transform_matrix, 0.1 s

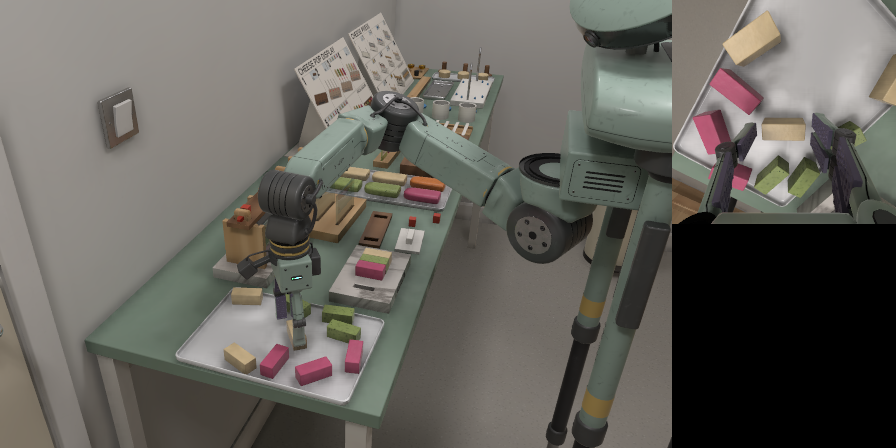R 617 226 42, 0 0 -100, 58 -82 0, 69. Base. Camera 287 972 694, 28 -83 -49, -95 -32 0
matrix: 0.816 0.578 -0.004 0.617 0.578 -0.816 0.002 0.226 -0.002 -0.004 -1.000 0.042; gripper: 0.069
base: 0.000 0.000 0.000

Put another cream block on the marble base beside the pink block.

matrix: 0.816 0.578 -0.003 0.616 0.578 -0.816 0.002 0.226 -0.001 -0.004 -1.000 0.030
